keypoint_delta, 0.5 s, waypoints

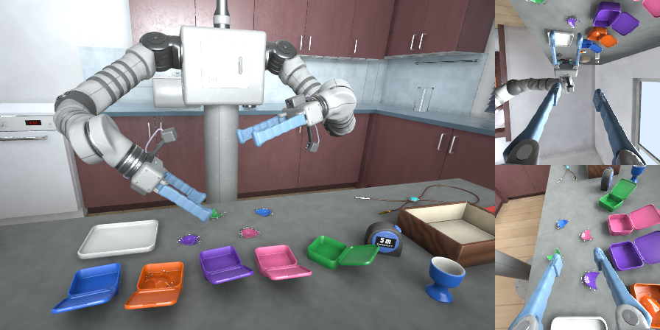R -101 287 540, 72 66 22, 31 -1 -95, 68. L 12 126 561, -85 30 -44, 41 -17 -90, 70. Camera 366, 1 33 95, 100 -3 0

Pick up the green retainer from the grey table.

R556515536388500558477501622
